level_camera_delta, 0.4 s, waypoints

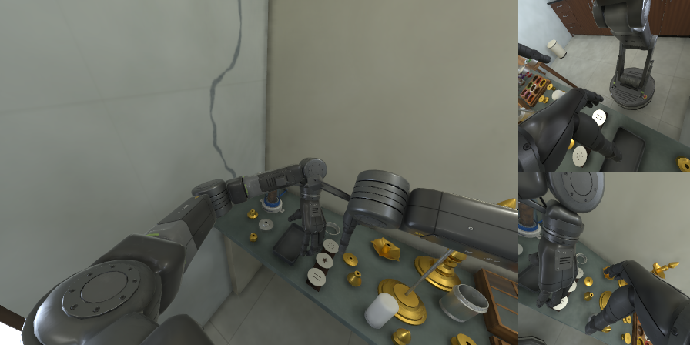R 233 372 290, 0 100 0, 62 0 78, 96, tips 15 -12 123, 21 106 124, 4 106 125, -13 107 122, -28 104 102. L 125 476 363, -22 96 16, -25 -21 94, 96, tips 15 12 123, 21 -106 124, 4 -106 125, -13 -107 122, -28 -104 102. Base. Head 39 33. Camera 675, 0 54 84, 100 0 0

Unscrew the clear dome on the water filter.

R502500502 L500500502500500500500 B602492612
